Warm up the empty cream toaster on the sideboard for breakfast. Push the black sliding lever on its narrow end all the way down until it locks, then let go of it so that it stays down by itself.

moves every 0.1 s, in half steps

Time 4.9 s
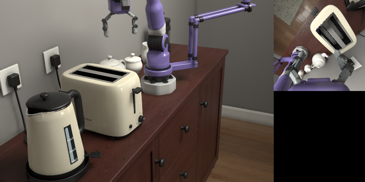C524 R484576532500600500405500469082

R500500500500500500460
R504502493499508501460
R509504481497520500460
R516508468494526500500
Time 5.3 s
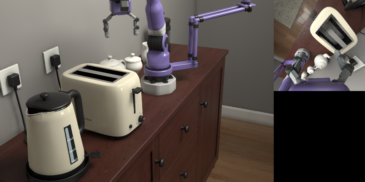C524 R485576530499600499403499476082

R521514460494530500500
R524520454494532500460
R527524448492532500460
R528530447492532500460
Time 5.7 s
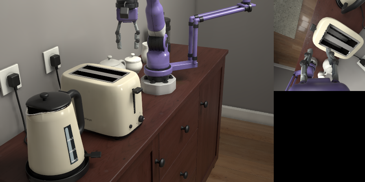C524 R491581518498600494400498503042

R527536448493534499460
R526542453493534496460
R523548455491534497466
R520550464491532497500
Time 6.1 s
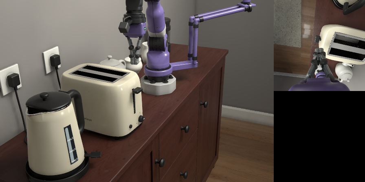C524 R496591508497599490404500529000

R516548474491530497500
R511542483493530496500
R505536489493530496500
R503522494494520497500
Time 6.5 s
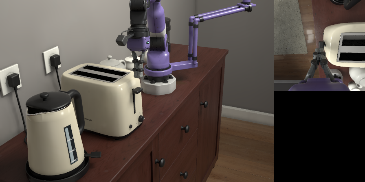C524 R498599505497599486412504547000

R501508499
hold
R500500500500500500500
hold
R500510500
R499526501
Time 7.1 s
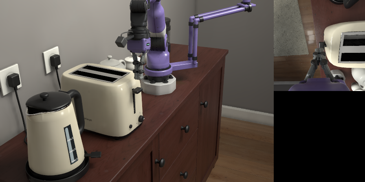C524 R498601504497599485414505550000

R499536501501502501500
R499540501504502501500
R500544500509500503500
R501546499513500504500
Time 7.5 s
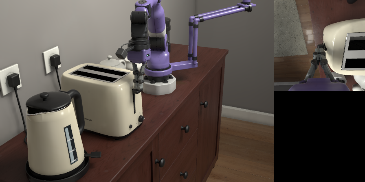C524 R498610504496599488414502551000

R501550499514502505500
R501554499514502505500
R501554499514500505500
R501552499514500505500
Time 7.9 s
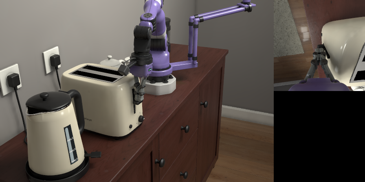C524 R498619504492600498415494552000

R501546499513500504500
R501540499509500503500
R500532500506500503500
R500520500
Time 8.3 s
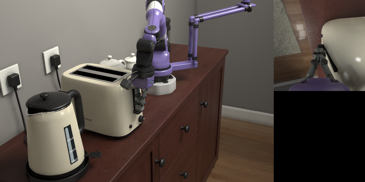C524 R498628504489599506415487551000

R500508500
hold
R500504500
R500498500499500499500
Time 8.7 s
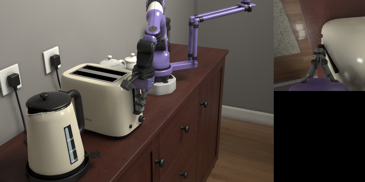C524 R499628504488599507415487551000

R501492499497500497500
R504484498496500499500
R504484498496500499500
hold
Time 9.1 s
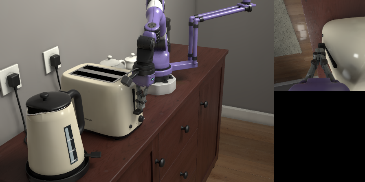C524 R499626504490599504415489551000

hold
R504498498500500500540
R522486488496500499540
R539470476491500497540
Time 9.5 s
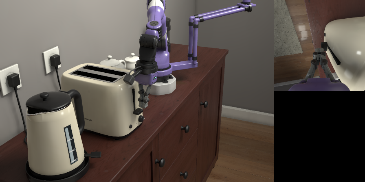C524 R502623502490600502415491551000

R543452475484500496540
R539438479479498494540
R531424485477498492540
R521416489477498492540
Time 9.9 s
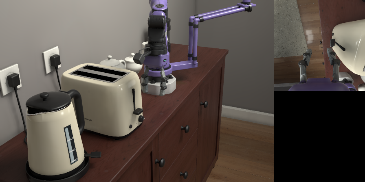C524 R510608497495599486414503551050

R513420495480498492535
R507430498484498493500
R501446499490498496500
R499466499
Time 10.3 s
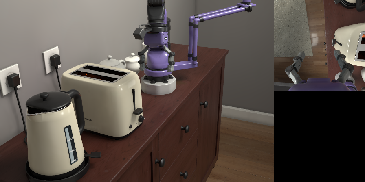C524 R512594497498597476413511549082

R500486500
R500498500
R500500500
hold
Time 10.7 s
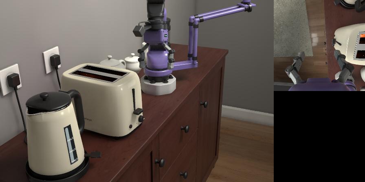C524 R512593497499597476414511549082

hold
hold
hold
hold
